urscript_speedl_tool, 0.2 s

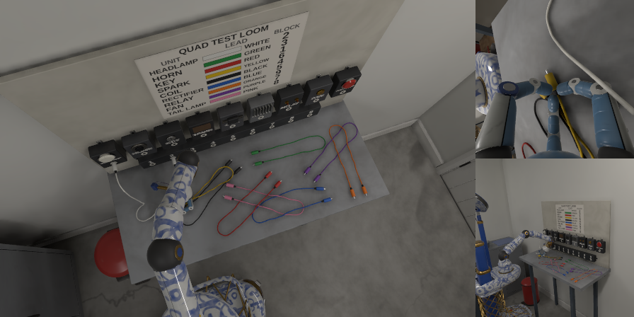R -242 1217 197, -30 78 -55, 38 63 68, 10, tips 0 -13 132, 11 6 132, -13 5 132. Base. Camera 1225, 0 95 32, 100 0 0

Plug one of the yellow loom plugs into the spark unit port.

speedl(in_tool([0.000, -0.004, -0.003, 0.00, 0.00, 0.00]), a=5)
rq_move(247)
set_thumb([0.000, -0.007, 0.000])
set_index([0.003, 0.000, 0.000])
set_middle([0.014, -0.006, 0.000])
set_base([0.000, 0.000, 0.00])
